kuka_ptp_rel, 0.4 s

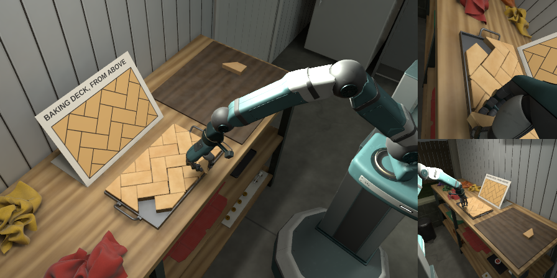R joints 51 41 86 31 -12, 451 -472 78, -25 11 -96, 73 -63 -26, 20, tips 15 27 124, 21 59 125, 4 66 125. Torso joints 639. Base. Camera 1019 43 1114, -49 -43 -76, -68 73 3

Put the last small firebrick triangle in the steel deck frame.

PTP_REL {A1 -3.00, A2 0.26, A3 3.51, A4 -13.79, A5 22.91}
GRIP(5.7)
